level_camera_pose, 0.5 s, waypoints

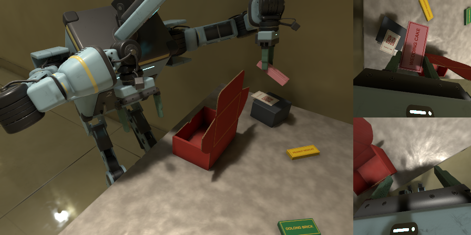R -97 532 682, 21 94 -28, -80 0 -59, 110. L 334 476 942, 6 95 -31, -53 -23 -82, 55. Base. Camera 727, 0 61 79, 100 0 0
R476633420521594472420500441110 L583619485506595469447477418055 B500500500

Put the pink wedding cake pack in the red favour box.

R476633421 L546619485500598479446482418043
